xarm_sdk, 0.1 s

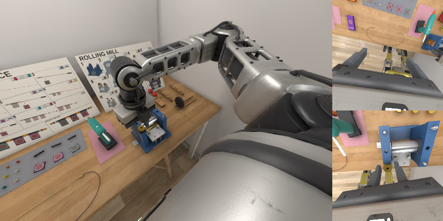R 336 -133 133, 0 1 -100, 14 -99 0, 36. L 342 207 352, 0 0 -100, 0 -100 0, 110. Base. Head -40 46. Camera 102 -52 463, 53 -45 -72, -64 -77 0
right.set_servo_cartesian([335.9, -132.6, 132.7, -179.7, -0.2, 8.3])
right.set_gripper_position(279)
left.set_servo_cartesian([342.2, 206.7, 351.8, 180.0, -0.1, 0.0])
left.set_gripper_position(850)
base.move(0.0, 0.0, 0.0)
head.move(-40.0, 46.0)

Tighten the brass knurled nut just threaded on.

right.set_servo_cartesian([335.9, -132.6, 132.7, -179.7, -0.2, 35.3])
left.set_servo_cartesian([342.5, 206.9, 351.4, 180.0, 0.0, 0.1])
